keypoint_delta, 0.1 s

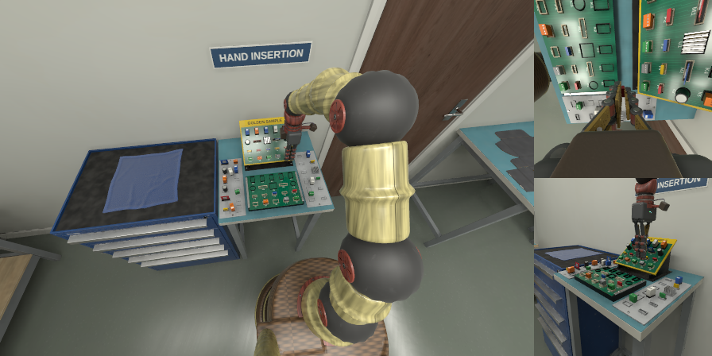R 101 696 578, 0 100 1, -13 -1 99, 5. Camera 821, 0 84 55, 100 0 0

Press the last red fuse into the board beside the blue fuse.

R465500453498500503500501493
